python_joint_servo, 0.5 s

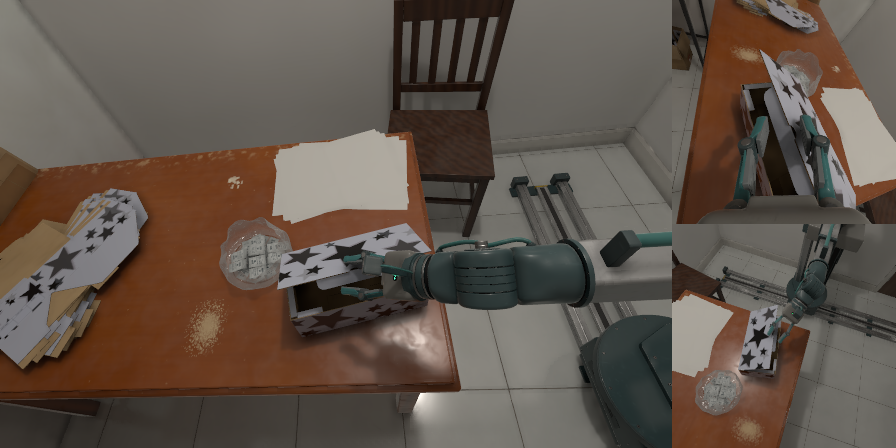R joints 2 90 121 121 -32 -39 -168, 925 -98 187, 76 -35 -54, -16 -92 37, 41. Torso joints 571. Camera 891 168 714, 9 -58 -81, -99 2 -13
arm.servo_j([0.026, 1.562, 0.121, 0.121, -0.551, -0.682, -2.926])
arm.gripper.move(0.041)
torso.move(0.571)

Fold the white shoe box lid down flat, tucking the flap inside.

arm.servo_j([-0.022, 1.473, 0.117, 0.117, -0.848, -0.616, -2.837])
arm.gripper.move(0.038)
